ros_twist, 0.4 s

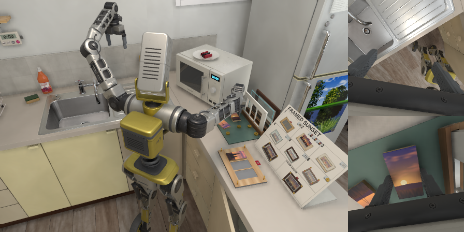R 617 -270 34, 0 0 -100, 61 -79 0, 55. L 340 442 500, 0 0 -100, 0 -100 0, 110. Base. Camera -713 -527 1007, 70 39 -60, 48 -88 -1

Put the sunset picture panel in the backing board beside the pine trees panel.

right_twist: {linear: {x: -0.067, y: -0.042, z: 0.076}, angular: {x: 0.00, y: 0.00, z: -0.33}}
right_gripper: {position: 0.045}
left_twist: {linear: {x: 0.000, y: 0.000, z: 0.000}, angular: {x: 0.00, y: 0.00, z: 0.00}}
left_gripper: {position: 0.110}
cmd_vel: {linear: {x: 0.000, y: 0.000}, angular: {z: 0.000}}
